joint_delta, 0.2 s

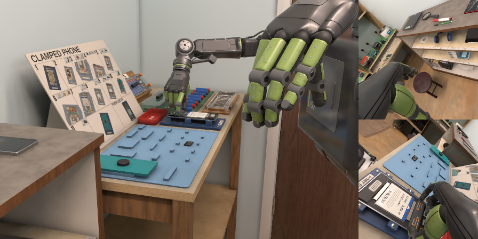R joints 90 87 -92 87 126 -79 -78, 380 -451 37, -1 0 -100, 28 96 0, 39, tips 15 9 115, 15 83 115, 6 44 67, -10 41 60, -21 40 54. L joints 167 80 -115 130 94 -115 73, 295 369 277, 0 1 -100, -83 -55 -1, 96, tips 15 12 123, 21 -106 124, 4 -106 125, -13 -107 122, -28 -104 102. Torso joints 288. Base. Camera 439 792 388, -4 -96 -29, -100 4 1

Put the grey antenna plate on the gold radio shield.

R502498503495501495500501t500499501i500501501m500500500r500500500l500500500
